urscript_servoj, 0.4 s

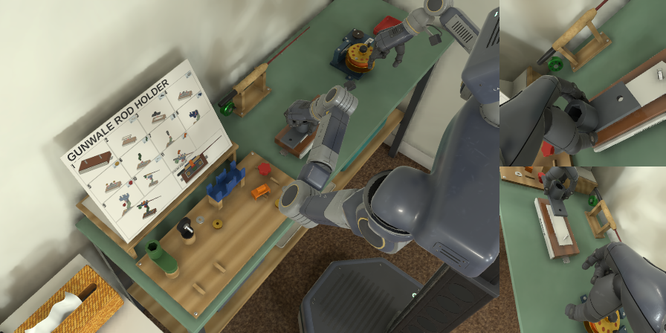R joints 93 57 -73 89 86 -83 -57, 404 -420 174, 0 0 -100, 71 70 0, 42, tips 15 8 125, 15 86 126, 6 43 75, -10 40 66, -21 39 60. L joints -14 44 -59 72 2 -84 69, 487 -118 89, 0 1 -100, -100 0 0, 42, tips 15 -17 124, 23 -74 125, 6 -73 125, -10 -43 56, -22 -42 50. Torso joints 660. Base. Camera 22 683 1252, 35 -42 -83, -77 -64 0
servoj([1.6276, 0.9889, -1.2716, 1.5539, 1.5053, -1.4535, -0.9879]) # right
rq_move(143) # right
set_thumb([0.015, 0.008, 0.125]) # right
set_index([0.015, 0.086, 0.126]) # right
set_middle([0.006, 0.043, 0.075]) # right
set_ring([-0.010, 0.040, 0.066]) # right
set_little([-0.021, 0.039, 0.060]) # right
servoj([-0.2495, 0.7655, -1.0308, 1.2550, 0.0355, -1.4618, 1.2087]) # left
rq_move(144) # left
set_thumb([0.015, -0.017, 0.124]) # left
set_index([0.023, -0.074, 0.125]) # left
set_middle([0.006, -0.073, 0.125]) # left
set_ring([-0.010, -0.043, 0.056]) # left
set_little([-0.022, -0.042, 0.050]) # left
set_torso([0.660])
set_base([0.000, 0.000, 0.0000])

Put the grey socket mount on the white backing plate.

servoj([1.6280, 0.9894, -1.2714, 1.5582, 1.5052, -1.4541, -0.9838]) # right
set_little([-0.021, 0.039, 0.059]) # right
servoj([-0.5091, 0.9288, -0.9682, 0.8853, 0.1019, -1.3318, 1.2833]) # left
rq_move(182) # left
set_thumb([0.018, -0.049, 0.115]) # left
set_index([0.022, -0.056, 0.121]) # left
set_middle([0.005, -0.058, 0.120]) # left
set_little([-0.021, -0.041, 0.051]) # left
set_base([0.000, 0.000, -0.0001])
